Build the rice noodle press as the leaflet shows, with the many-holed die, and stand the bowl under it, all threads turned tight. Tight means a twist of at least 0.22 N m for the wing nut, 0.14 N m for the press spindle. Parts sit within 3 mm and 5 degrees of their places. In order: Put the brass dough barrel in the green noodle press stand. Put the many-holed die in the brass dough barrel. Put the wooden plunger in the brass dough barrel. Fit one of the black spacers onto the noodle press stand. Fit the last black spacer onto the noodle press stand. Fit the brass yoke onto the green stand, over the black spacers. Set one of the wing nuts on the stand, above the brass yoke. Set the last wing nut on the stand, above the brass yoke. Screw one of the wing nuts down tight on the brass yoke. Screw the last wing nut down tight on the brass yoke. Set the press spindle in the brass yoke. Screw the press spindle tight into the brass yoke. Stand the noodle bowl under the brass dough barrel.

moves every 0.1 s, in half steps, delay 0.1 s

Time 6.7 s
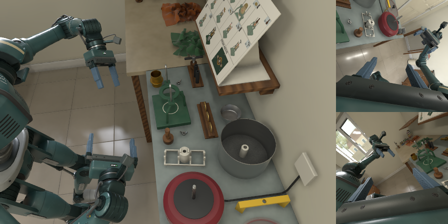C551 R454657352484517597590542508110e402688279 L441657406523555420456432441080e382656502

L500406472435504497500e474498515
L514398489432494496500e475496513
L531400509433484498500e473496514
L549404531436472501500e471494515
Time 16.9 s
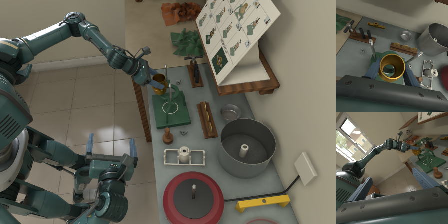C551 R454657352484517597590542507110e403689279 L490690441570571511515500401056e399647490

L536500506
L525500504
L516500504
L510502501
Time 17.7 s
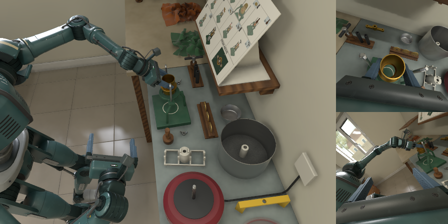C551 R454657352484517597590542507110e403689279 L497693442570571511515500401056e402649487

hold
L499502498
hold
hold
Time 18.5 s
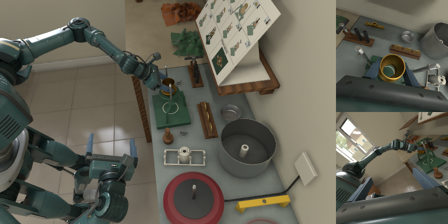C551 R454657353484517597590542508110e403689279 L497699442570571511515500401056e402652486

hold
hold
hold
L500500500500500500513
hold
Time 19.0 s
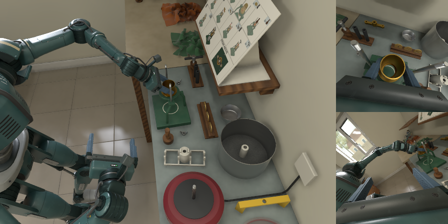C551 R454657352484517597590542508110e403689279 L496701442570571511515500401056e402652486

hold
hold
hold
hold
L490490499
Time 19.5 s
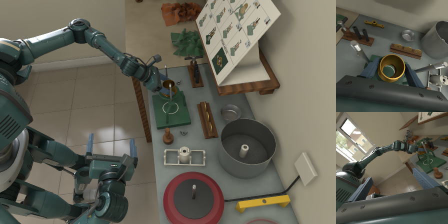C551 R454657352484517597590542508110e403689279 L497700442570571511515500401069e402652486

L476470495
L466456494
L466456494
L475466496
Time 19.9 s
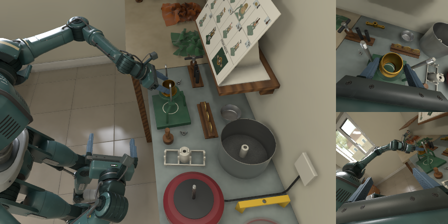C551 R454657352484517597590542508110e403689279 L491694441570571511515500401069e400649489

hold
L497498499
hold
hold
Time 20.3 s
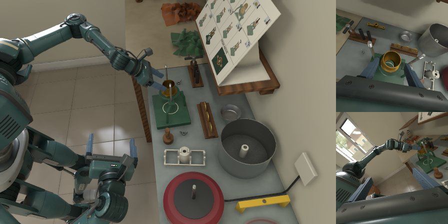C551 R454657352484517597590542508110e403689279 L489691441570571511515500401069e399648490

L493492500487488498482
L485486498472472496500
L477482497459458494500
L475482496451450492500
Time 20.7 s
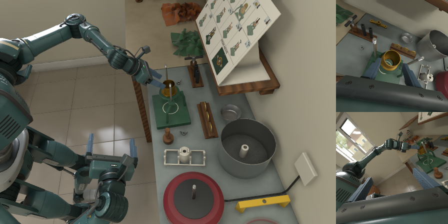C551 R454657352484517597590542508110e403689279 L486689440570571511532483407051e398649491

L475480496445444491500
L473482498443442490500
L473484498443442490500
L473486498444442492500
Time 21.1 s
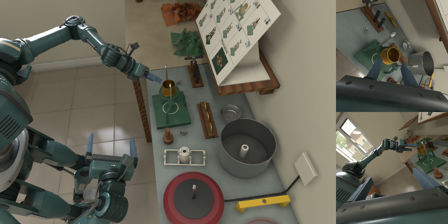C551 R454657352484517597590542508110e403689279 L481685440570570511561448441051e395653493

L473486498444442492500e490510506
L473486498443442490500
L473486498443444490500
L473486498444444492500
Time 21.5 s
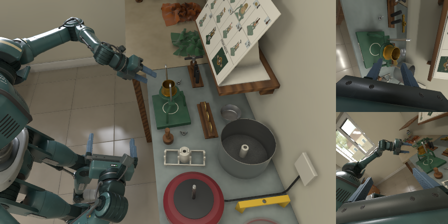C551 R453657352484517597590542508110e402688279 L475682439570570510571430495051e393656494

L473484498444442492500
L473486498443442490500
L473486498443442490500
L473484498444442492500
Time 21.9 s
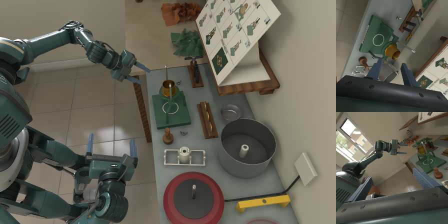C551 R454657352484517597590542508110e402688279 L469679439570570510557435551051e391660494

L473484498444444492500
L473486498443444490500
L473486498443442490500
L472484496444442492500e501516495
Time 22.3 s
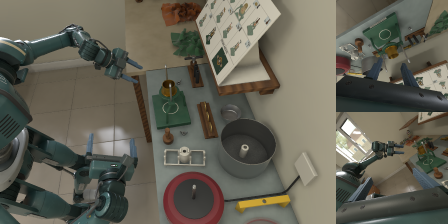C551 R454657353484517597590542508110e402688279 L463675438570570510524463590051e390665494

L473482498444442492500
L473484498444442492500
L475484496445444491500
L475486496448446491500
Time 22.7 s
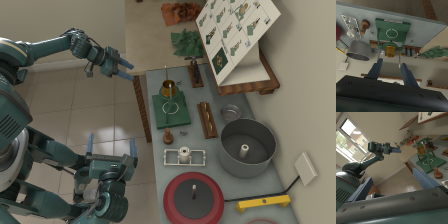C551 R454657352484517597590542508110e402688279 L458672438570570511483502598051e391669492

L480488498456456493500
L486492499468468493500e499504498
L493496500484482496500e498494504
L497498499495494499500
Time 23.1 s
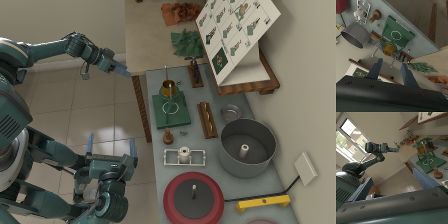C551 R454657352484517597590542508110e402688279 L454670438571570511460526588051e391670491

hold
L500500500
hold
R500490500e500492500 L500490500e500490500
R500474500e500474500 L500474500e500474500
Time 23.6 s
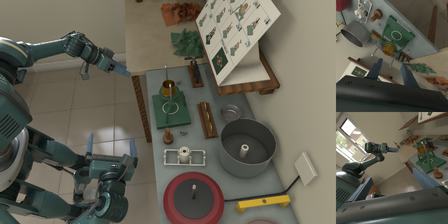C551 R454657352484517597590542508110e402688279 L454670438570570511460526588051e391670491

R500456500e502458499 L500456500e500458500
R500448500e503452501 L500448500e504450500
R500446500e504452500 L500448500e504452500
R500454500e502456499 L500454500e502456499
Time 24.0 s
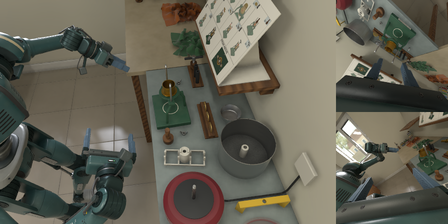C551 R454647352484517597590542507110e403678279 L454660438570570511460526588051e391660491

R500460500e499458498 L500460500e500460500
R500472500e496464500 L500470500e494464501
R500486500
hold
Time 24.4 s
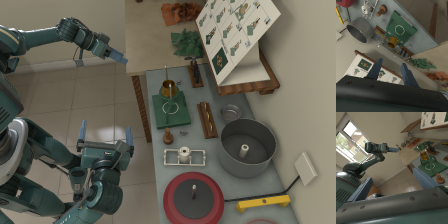C551 R454640352484517597590542508110e402671279 L454653438570570511460526588051e391653491

hold
hold
hold
B501500499
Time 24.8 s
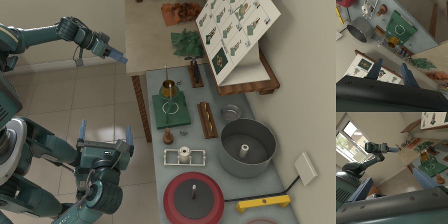C551 R454640352484517597590542508110e402671279 L454653438570570511460526588051e391653491

B508501493
B519502481
B533503468
B545504457
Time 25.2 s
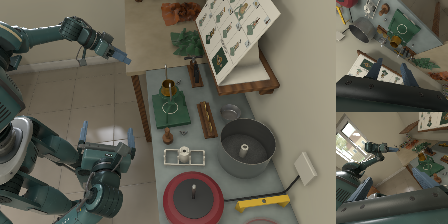C551 R459639348489517598591542503110e405671277 L464653433571570508465526590051e403653489

B555504448
B562504441
B565504438
B565504437
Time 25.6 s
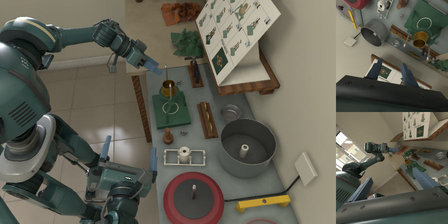C551 R478640332505517598590542488110e412671270 L496653415571570496480526594051e446653480

B563504440
B558504445
B549504453
B539503462
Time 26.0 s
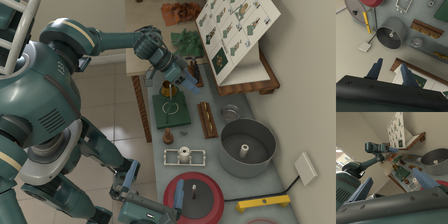C551 R493640312521517596587543474110e418671263 L525653391569570485495526596051e485653464

B526502474
B513501487
hold
hold
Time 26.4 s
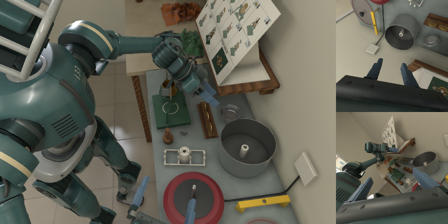C551 R497640306526517595585542470110e420671260 L533653383569570481500526597051e497653458

hold
hold
hold
hold
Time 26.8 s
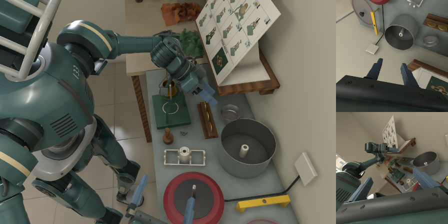C551 R496640306526517595585542470110e420671260 L532653384569570481500526597051e496653458

L500518512511498487500
L503542524522496471500
L504564535531494458500
L504576542533492454500
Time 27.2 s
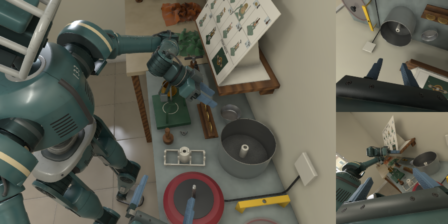C551 R497640306526517595585542470110e420671260 L533660388581559492501513599051e493656462

L501582548530494461500
L502584550521496473500
L504588554504498495500e454496560
L503592556492500518500e454476567
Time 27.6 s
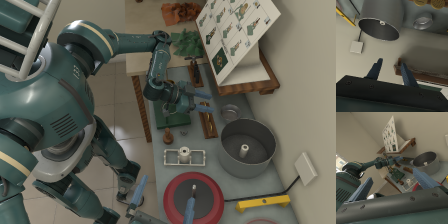C551 R497640306526517595585542470110e420671260 L533679398590543502499499600051e484659472

L503592559483500542500e457452572
L499592561479500559500
L497592562480498568500
L495590561485496569500
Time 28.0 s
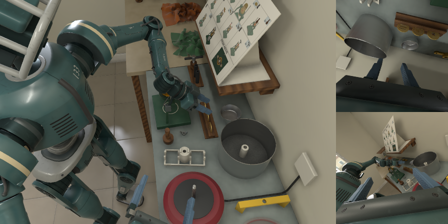C551 R496640306526517595585542470110e420671260 L533698411568573495496510599051e476649486

L494588560495494566500
L493584555505496560500
L495572543513496548500
L497556530514498536500
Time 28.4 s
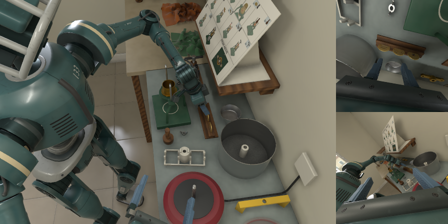C551 R497640306526517595585542470110e420671260 L533716422532595499489505599051e476648486

L497532514510500520500
hold
hold
hold
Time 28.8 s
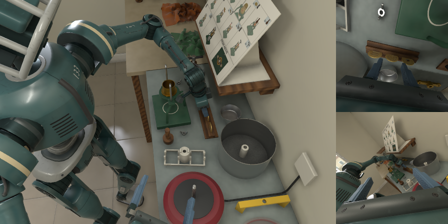C551 R496640306526517595585542470110e420671260 L532720424524597503489500599051e478650484

L503520501
L505538501
L505544501
L507538503499498498500
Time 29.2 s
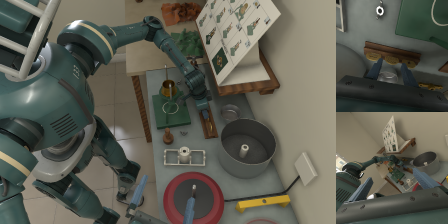C551 R497640306526517595585542470110e420671260 L533726424524597503489500599051e478652482

L508532502
L507530500
L507526500
L505522501
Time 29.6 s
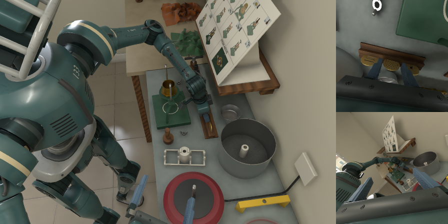C551 R497640306526517595585542470110e420671260 L535732424524597503488500599051e478655481

L503514501
hold
hold
hold
L500498500500500500460
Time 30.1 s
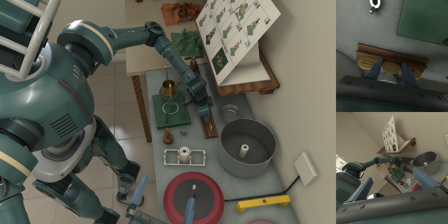C551 R497640306526517595585542470110e420671260 L535734424525597503488500599051e478656480

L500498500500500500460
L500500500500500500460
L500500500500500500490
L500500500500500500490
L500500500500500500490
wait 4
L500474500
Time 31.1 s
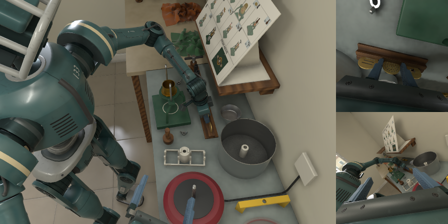C551 R497640306526517595585542470110e420671260 L535734424524597503488500599047e478656480

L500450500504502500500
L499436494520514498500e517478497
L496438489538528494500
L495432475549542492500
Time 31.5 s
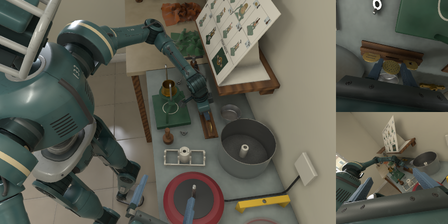C551 R496640306526517595585542470110e420671260 L535724424526596510495492599048e481653479

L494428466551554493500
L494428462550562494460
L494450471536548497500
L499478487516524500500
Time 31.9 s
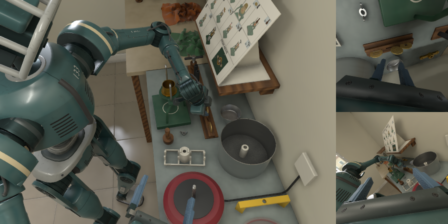C551 R497640306526517595585542470110e420671260 L533709417540587529530457585027e488653472

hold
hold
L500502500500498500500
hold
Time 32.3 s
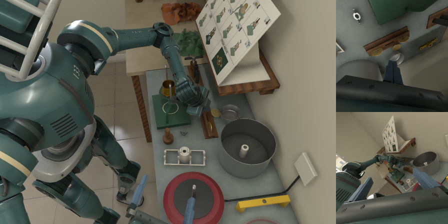C551 R497640306526517595585542470110e420671260 L533708416542586530535454582000e488653472

hold
L504510495504516507540
L508520490505536513540
L516528488509554518540
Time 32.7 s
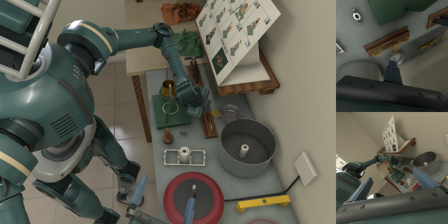C551 R496640306526517595585542470110e420671260 L534709416541586529542454578006e488652472

L519530489511566519540
L520528490514572515536
L519522496515574510500
L518516503516576504500
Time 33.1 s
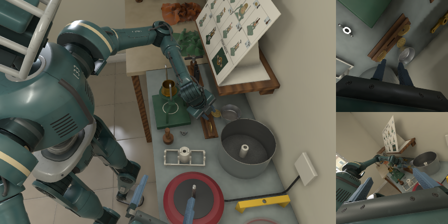C551 R497640306526517595585542470110e420671260 L538715413542589516577456545042e487651474

L518510510517576501500
L515506514520576498500
L514504520524574493500e482472529
L511504526527572491500
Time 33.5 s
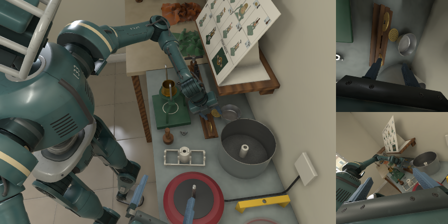C551 R497640306526517595585542470110e420671260 L541717416548588504588453492056e484646480

L511502531528572493500
L508502533531572493500
L504502535534570494500
L501506537536568495500
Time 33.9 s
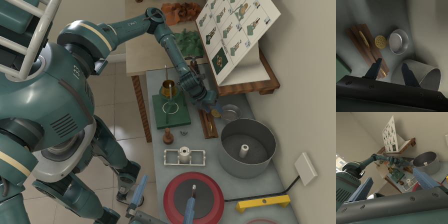C551 R497640306526517595585542470110e420671260 L543718422553585496567455441056e479641485

L501510537537568496500
L498516536537568499500
L498518536536568502500
L498522532536568506500
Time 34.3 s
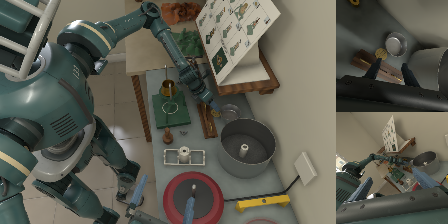C551 R497640306526517595585542470110e420671260 L543721429552585492528474407056e475638489

L498526527535564507500
L500524516529552506500
L501520509522538506500
L501512502512522504500
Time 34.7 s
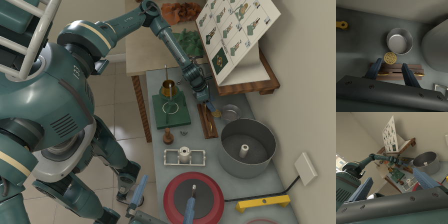C551 R497640306526517595585542470110e420671260 L543725434545589492488497401056e476638488

L501504502
hold
hold
L511516498
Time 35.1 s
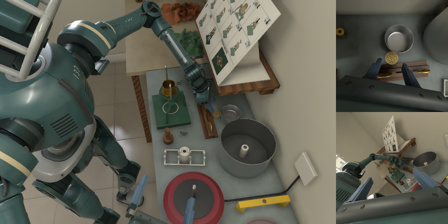C551 R497640306526517595585542470110e420671260 L543727435543590492482500402056e477638488

L520532495
L525542495e529516474
L523540496
L518534499
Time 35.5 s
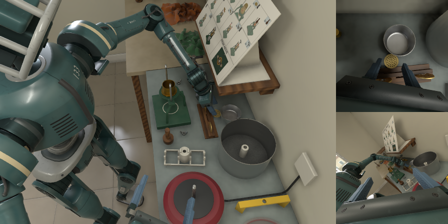C551 R497640306526517595585542470110e420671260 L547733434543590492482500402056e482641483

L509530499
L504522500
L502516499
L500508500
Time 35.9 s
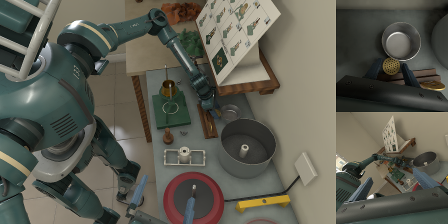C551 R497640306526517595585542470110e420671260 L549739433543590492482500402056e483644481

hold
hold
L500500500500500500460
L500500500500500500460
L500500500500500500460
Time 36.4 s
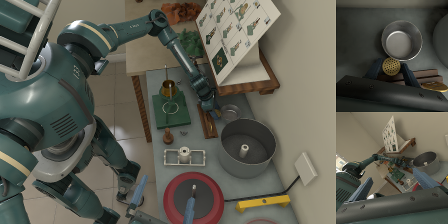C551 R497640306526517595585542470110e420671260 L549739433543590492482500402050e483644481

L500500500500500500460
L500500500500500500490
L500500500500500500490
L500500500500500500490
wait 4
L494484501
L486468504
